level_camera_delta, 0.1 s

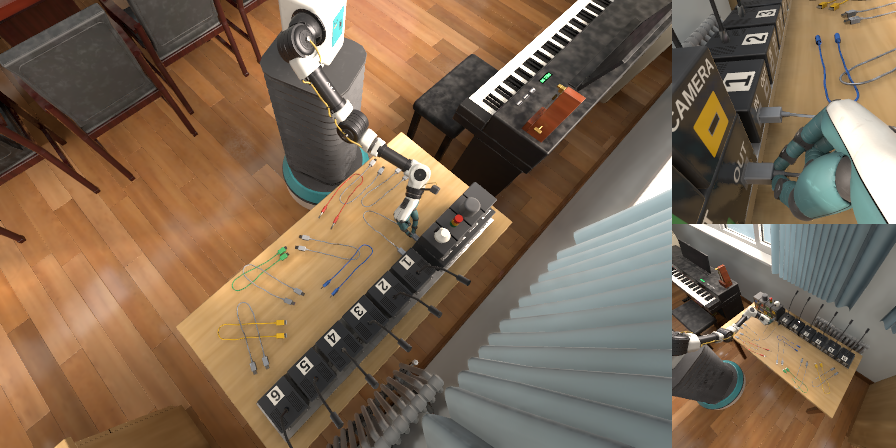R 285 1149 389, 36 72 -59, -85 -1 -52, 0, tips 11 39 122, 16 56 125, 6 45 63, -10 42 56, -22 42 51. Base. Camera 1199, 0 94 35, 100 0 0

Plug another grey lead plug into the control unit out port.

R499500498500500500506t504489502i500508500m500498508r501498504l501498505 B501500501
